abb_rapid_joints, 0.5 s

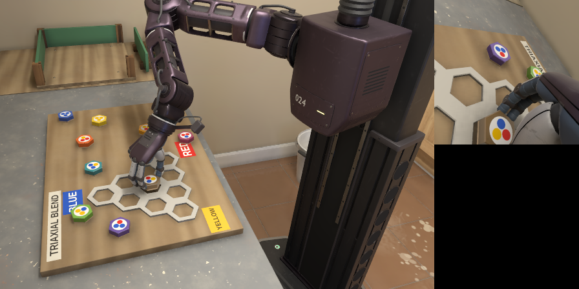R joints 100 54 -125 128 37 -53 81, 449 -143 48, -1 0 -100, 97 26 -1, 35, tips 12 15 105, 20 62 105, 6 63 105, -8 35 47, -18 35 43. Torso joints 612. Base. Camera 722 500 632, -47 -67 -57, -83 55 5
MoveAbsJ [99.6,54.0,-124.6,127.6,37.2,-52.6,81.3], vmax, fine, tool0;
g_MoveTo 35.2;
Set_thumb [12.4,14.8,104.6];
Set_index [20.3,62.4,105.3];
Set_middle [5.6,62.7,105.1];
Set_ring [-8.1,35.2,47.0];
Set_little [-18.4,34.9,42.9];
Set_torso [612.1];
Set_base [0.0,0.0,0.0];

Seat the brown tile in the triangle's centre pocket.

MoveAbsJ [97.2,53.5,-124.4,127.0,34.3,-53.2,83.0], vmax, fine, tool0;
g_MoveTo 20.1;
Set_thumb [13.9,30.9,101.6];
Set_index [18.8,53.7,104.0];
Set_middle [5.2,56.1,104.0];
Set_ring [-8.2,34.9,47.2];
Set_little [-18.1,34.9,42.8];
Set_base [-0.2,-0.1,0.0];
